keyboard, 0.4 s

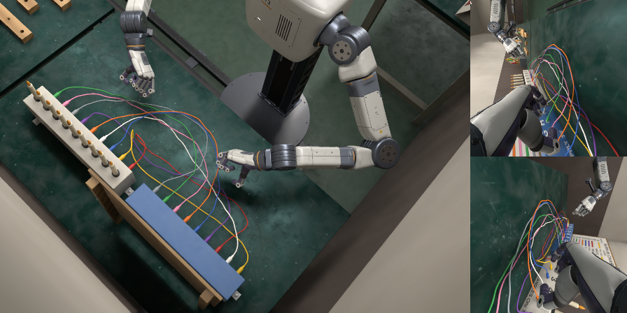R -221 1391 746, -49 66 -57, 79 6 -61, 31, tips 16 15 108, 16 79 109, 6 43 74, -10 40 66, -21 39 59. L 91 1388 454, -51 70 -50, 66 -6 -75, 32, tips 16 -14 108, 16 -79 109, 6 -44 74, -10 -40 66, -22 -39 59. Base. Camera 1490, 8 93 35, 100 -9 0

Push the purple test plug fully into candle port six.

esc
